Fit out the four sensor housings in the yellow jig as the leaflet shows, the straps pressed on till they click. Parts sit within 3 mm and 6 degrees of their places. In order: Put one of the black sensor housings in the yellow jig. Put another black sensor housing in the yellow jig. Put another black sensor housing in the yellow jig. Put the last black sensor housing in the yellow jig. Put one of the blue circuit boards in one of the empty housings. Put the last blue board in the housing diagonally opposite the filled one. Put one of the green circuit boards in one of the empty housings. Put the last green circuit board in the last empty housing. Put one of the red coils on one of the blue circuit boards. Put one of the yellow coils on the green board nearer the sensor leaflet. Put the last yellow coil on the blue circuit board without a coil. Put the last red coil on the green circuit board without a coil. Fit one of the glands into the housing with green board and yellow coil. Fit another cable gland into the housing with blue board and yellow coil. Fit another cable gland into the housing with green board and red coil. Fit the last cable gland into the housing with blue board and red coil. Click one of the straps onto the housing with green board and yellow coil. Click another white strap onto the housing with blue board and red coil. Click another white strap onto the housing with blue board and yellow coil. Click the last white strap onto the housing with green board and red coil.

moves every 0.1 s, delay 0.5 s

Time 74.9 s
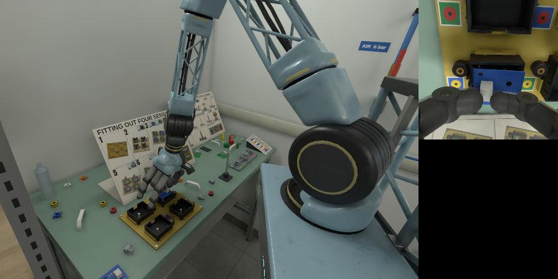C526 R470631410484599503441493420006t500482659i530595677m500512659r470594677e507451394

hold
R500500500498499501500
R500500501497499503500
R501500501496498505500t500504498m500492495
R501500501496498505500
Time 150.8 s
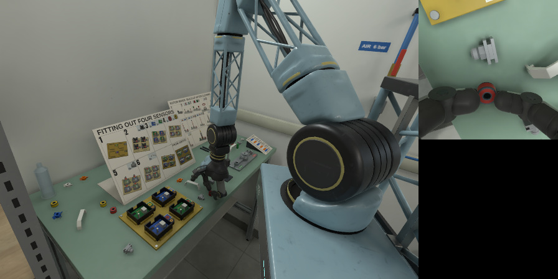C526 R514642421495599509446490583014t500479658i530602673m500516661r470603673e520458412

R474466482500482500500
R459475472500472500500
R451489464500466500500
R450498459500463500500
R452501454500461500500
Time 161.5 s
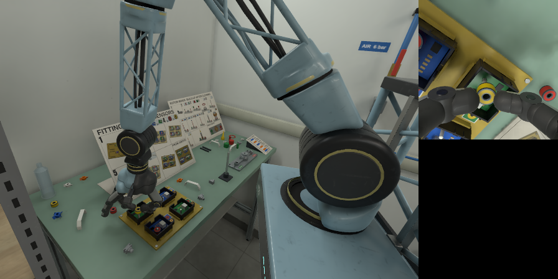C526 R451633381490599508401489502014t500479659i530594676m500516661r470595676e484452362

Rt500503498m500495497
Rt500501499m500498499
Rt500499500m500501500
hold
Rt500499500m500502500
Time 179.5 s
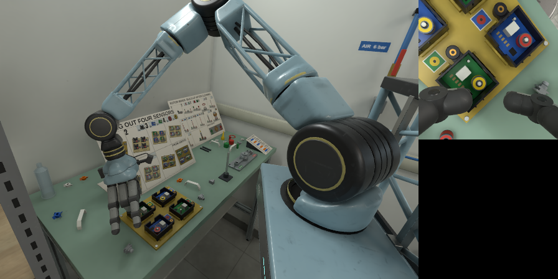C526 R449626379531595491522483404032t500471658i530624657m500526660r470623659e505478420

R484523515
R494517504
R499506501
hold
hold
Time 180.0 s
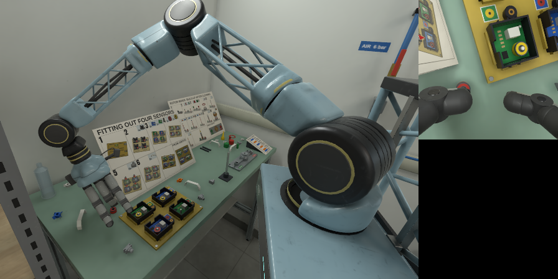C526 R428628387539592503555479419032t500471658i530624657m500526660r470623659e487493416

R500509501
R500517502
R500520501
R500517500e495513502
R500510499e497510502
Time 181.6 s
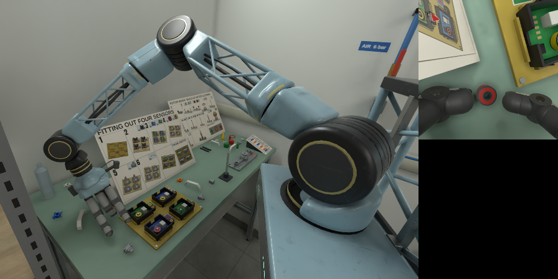C526 R426642389539592504555481419026t500474658i530624657m500524660r470622660e482504416

Rt500504500m500495500
Rt500499500m500500501
Rt500501498i500498502m500497498r500502498
Rt500502498i500494505m500495497r500498501
R500498500i500493506r500496503
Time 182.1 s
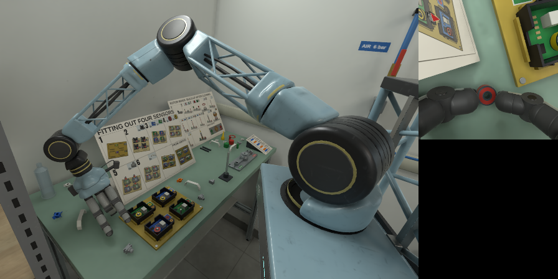C526 R426642389539592504555481419015t500479658i530624657m500516660r470622660e482504416

R502488499t500503499i500492506r500496503
R505476498t500503499i500492506m500497499r500497502
R516472493t500501501i500507494m500501502r500511491
R527475488t500503501m500499502r500513489
R535482488500501499500t500504501m500498502e519475504
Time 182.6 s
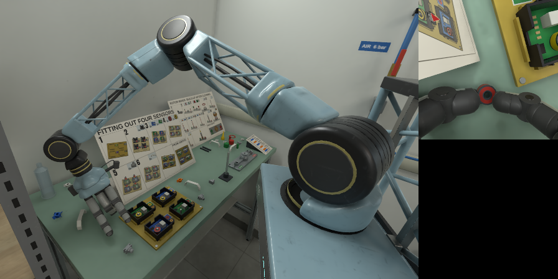C526 R426642389539592504555481419010t500480657i530621660m500513659r470618663e482504416

R536488492t500505500m500496501e520480506
R525495497500501499500t500505500e514488505
Rt500505500
Rt500504500
R500500500500500500500t500500499m500498499r500503497
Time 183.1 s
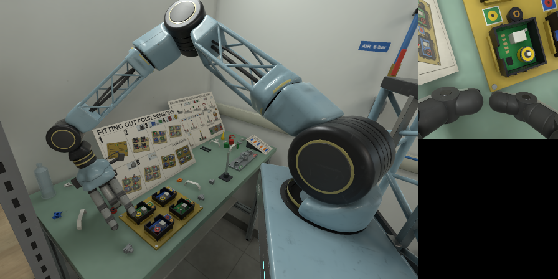C526 R433631385538592505555481419005t500483658i530622659m500511659r470620661e487493416

R498490501t500497499m500500499
R494477502t500490501m500509500
R482477505t500486501m500516500r500503497
R470486509t500486501m500517500r500503497
R466505510499499499500r500503497e483522499
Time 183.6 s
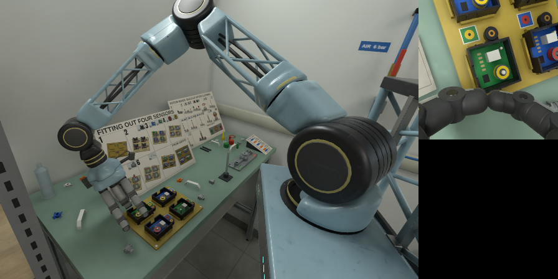C526 R442629384539592504554481418000t500488658i530624657m500509661r470620661e492488417

R470523508r500503497e479532501
R481532505t500498499e481531501
R491532502
R498522500
R500509500r500506495
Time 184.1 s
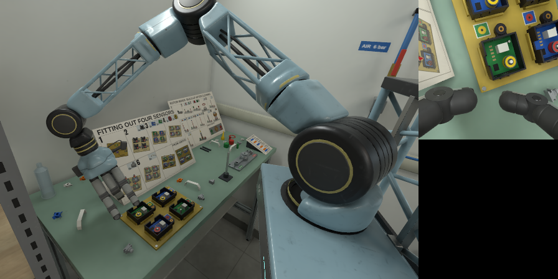C526 R433621387538592504554481418026t500474659i530624657m500524660r470618663e492485415

R500501500
hold
Rr500505496
R500506500r500505496
R500514500r500505496
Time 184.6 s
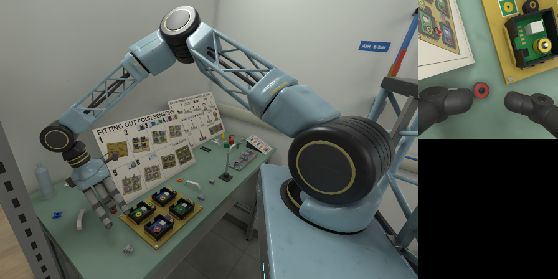C526 R426634389539592504554480419032t500472658i530624657m500527660r470615665e484498416

R500519500r500504496
R500518500
R500512499
R500505499
hold
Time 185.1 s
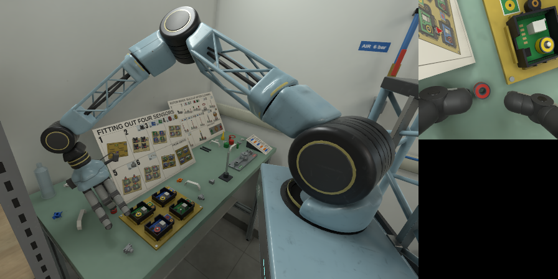C526 R426636389539592504555480419032t500471658i530624657m500527660r470621660e484499416

hold
R500500500
Rm500499500
Rt500504500m500496500
Rt500505500m500495500
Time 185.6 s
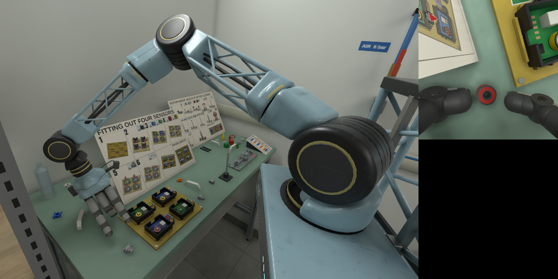C526 R426642389539592504555480419032t500471658i530624657m500527660r470624657e481503416

Rm500495500
Rt500503500m500495500
Rt500503500m500495500
Rt500503500m500495500
Rt500503500m500495500
Rt500504500m500495500
Rt500504500m500495500
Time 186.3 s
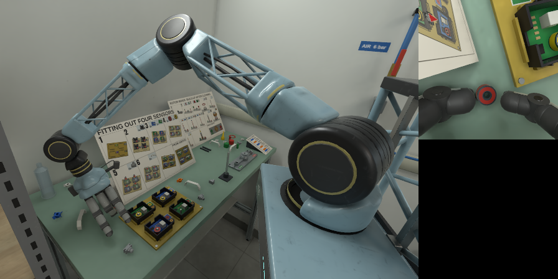C526 R426642389539592504555481419024t500475658i530624657m500522660r470624657e481503416

Rt500500499m500499499
Rt500501498i500498502m500496497r500498502
Rt500502498i500494505m500495497r500493506
R502490499t500503498i500493506m500495498r500493506e504495502
R505475498t500503499i500492506m500496499r500492506e509484501
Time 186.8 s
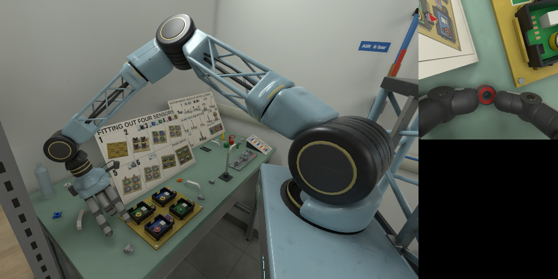C526 R426642389539592504555481419014t500479658i530624657m500516660r470624657e481503416

R516469493t500503499i500492506m500496499r500492506e515474501
R530473488t500501501i500507494m500501502r500507494e519470502
R541481488500501499500t500504501m500499502r500510492e522471504
R547488492500503499500t500504501m500498502e525474507
R534495497t500505501
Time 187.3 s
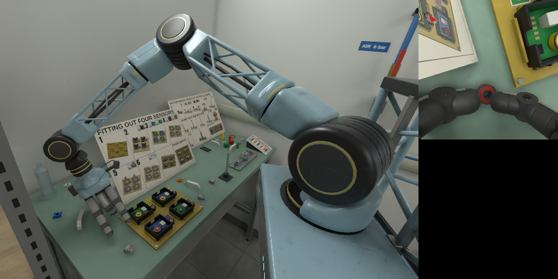C526 R426642389539592504555480419009t500480657i530621660m500512658r470621660e482503416

R514498500t500505500
Rt500505500
R499500500500500500500t500502500
R499493500t500499500m500501500
R497482501t500492501m500509500
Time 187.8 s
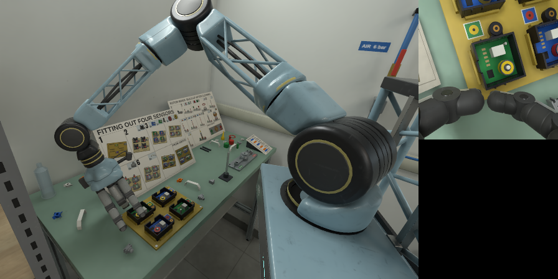C526 R442629383539592504554481418001t500484658i530623658m500509660r470624658e492488417

R486478503t500486500m500516499
R473481507500499499500t500485501m500516500
R466492509t500489500m500511500e487512497
R468503508500499499500
R475516506500499500500t500498499
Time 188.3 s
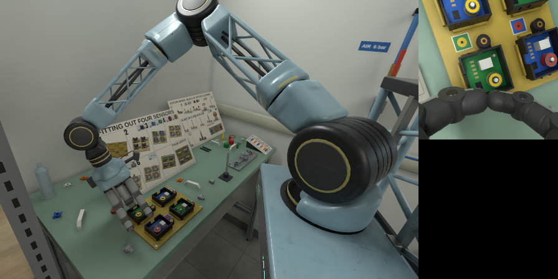C526 R445628383539592504553481417000t500488659i530624657m500508661r470625657e495485418

R479526505t500499499
R485531503
R492528502500499501500
R498519500
hold
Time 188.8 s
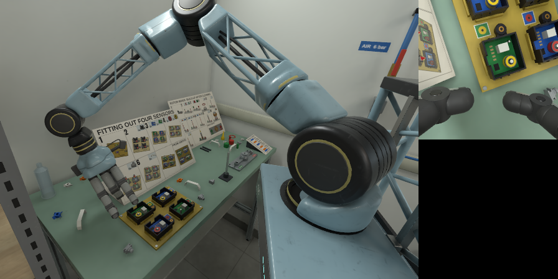C526 R433621387540592504554480418030t500472659i530624657m500526660r470625657e491487416

hold
hold
R500501500
R500509500e498509503
R500516500
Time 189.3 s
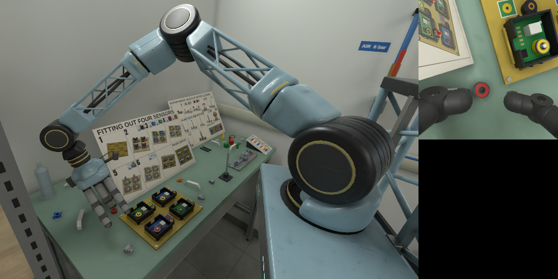C526 R426634389540592504555480419032t500471658i530624657m500526660r470625657e484498415

R500519500
R500516500
R501510499
R501504500500500500500
R500500500
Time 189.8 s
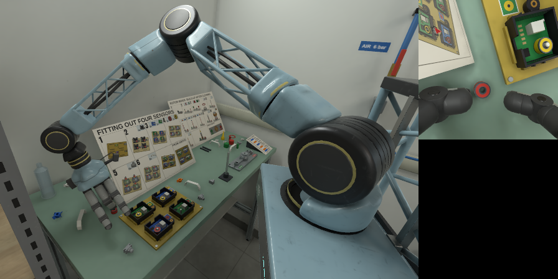C526 R426635389539592504555481419032t500471658i530624657m500526660r470625657e484499416

hold
hold
hold
Rt500504500m500496500
Rt500505500m500495500
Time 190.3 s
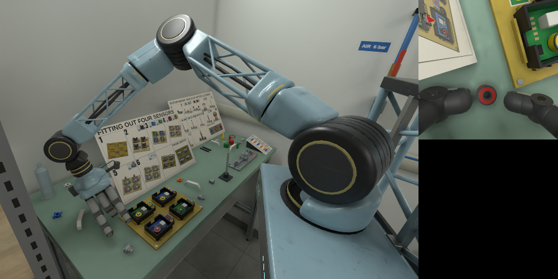C526 R426642389539592504555480419032t500471658i530624657m500526660r470625657e482504416

Rt500505500m500495500
Rm500495500
Rt500503500m500495500
Rm500495500
Rt500503500m500495500
Rt500504500m500495500
Rt500504500m500495500
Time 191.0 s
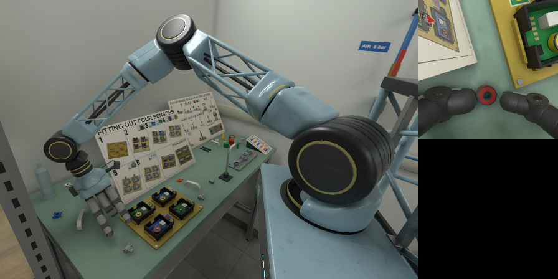C526 R426642389539592504555480419023t500476658i530624657m500522660r470625657e482503416

Rt500500499m500498499
Rt500501498i500497503m500495496r500497503
Rt500503497i500493506m500493495r500493506
R502492499t500503498i500493506
R504478498t500505498i500492506m500493497r500492506
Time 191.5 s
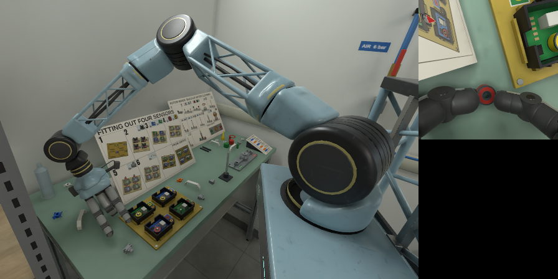C526 R426642389539592504555480419014t500479658i530624657m500516661r470625657e482503416

R512470494i500492506r500492506e514476501
R526472489i500492506r500492506e519472503
R539480488500501499500i500492505r500492505e522472505
R547486491500502499500i500492505r500492505e525472506
R552492498500504499500i500492505r500492505e529476510
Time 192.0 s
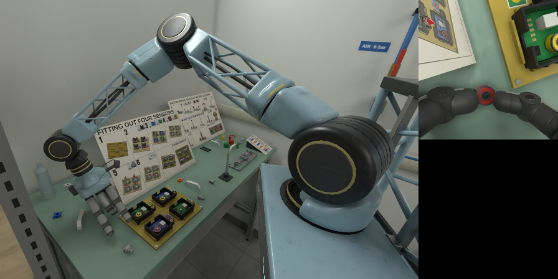C526 R427640388539592504555480419014t500478658i530618662m500515660r470618662e482503416

R555496504499505500500i500492505r500492505
R556498508499506500500i500493504
R557500509499506499500
R556500510500506499500e534484511
R556500510500506499500e535485511
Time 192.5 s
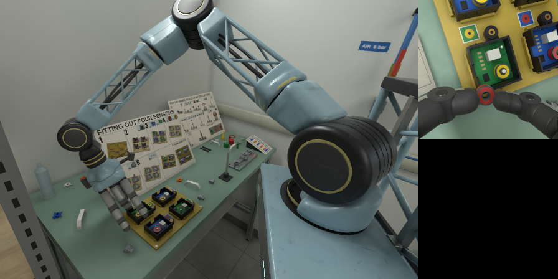C526 R444629383539592504553481418013t500478658i530606671m500515661r470606671e492488417

R548503509499505499500e528490509
R534510506499503499500e515498508
R518512503500502499500e504505506
R507507501
hold
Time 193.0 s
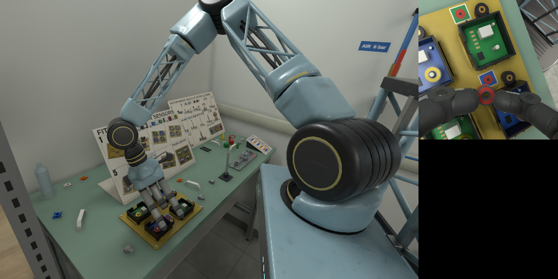C526 R474628386539592500545481413013t500478658i530598675m500515661r470600675e510476422

R500500500
hold
R500501500
R499503501
R499505501
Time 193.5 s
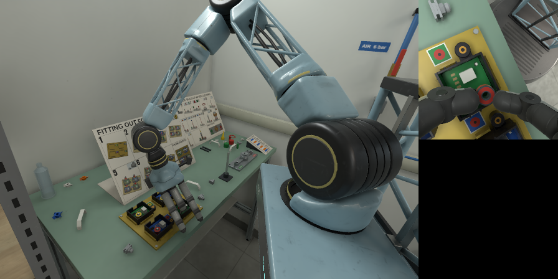C526 R487632388539592498541481411013t500478658i530598675m500515661r470599675e517475425

R499507501
R500507500
R500508499
R500506499
hold
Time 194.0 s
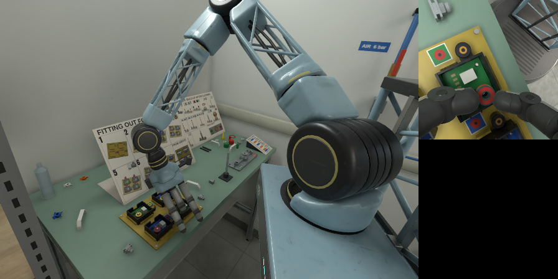C526 R486633388540592498540481411013t500478658i530598675m500515661r470599675e517475425

hold
hold
Rt500502499i500499500m500496498
Rt500499500i500501500m500499500
Ri500501500m500501500
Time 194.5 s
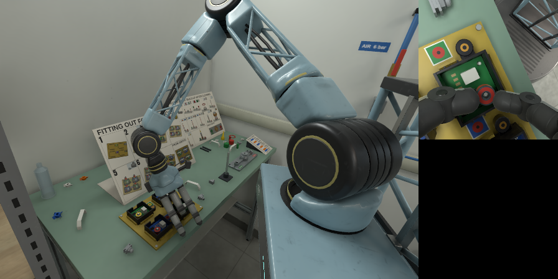C526 R486636388540592498540481411013t500479658i530598675m500515661r470599675e515478426

Rt500499500
Rt500498500i500499500m500502500
Rm500502500
Rt500494500i500501499m500506500r500502499
Rt500493500i500514492m500507500r500513492
Rt500493500i500516490r500514491
Rt500498500i500516489r500514491
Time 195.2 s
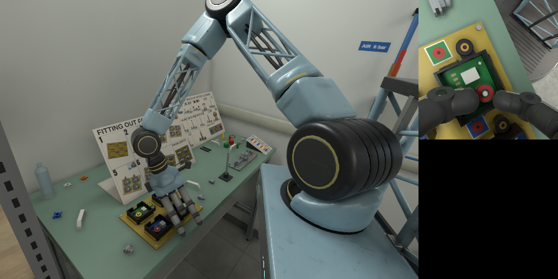C526 R486636388540592498541481411014t500478658i530599675m500516661r470599675e515478426

Ri500514490r500513490
Rt500501500i500511492m500500499r500511491
Rt500501500i500507494
Rt500501500r500504496
Rt500501500i500502498r500502498
Rt500501500i500503497
